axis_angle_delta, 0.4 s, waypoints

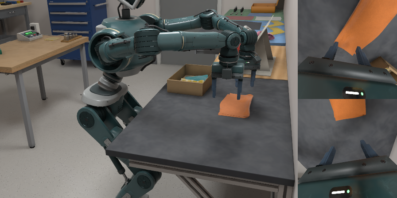R 523 -212 899, 0 0 -100, 100 7 0, 78. L 561 64 852, 0 0 -100, -93 -37 0, 56. Base. Camera 689 -1390 1358, -35 86 -37, 93 36 -4

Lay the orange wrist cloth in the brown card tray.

right position: -4.8 -4.4 1.8; rotation: 0.02 -0.05 1.00 2.0; gripper: 8.6
left position: -0.6 -1.7 -0.4; rotation: 0.00 0.00 1.00 17.2; gripper: 6.0
base: 0.0 0.0 0.0
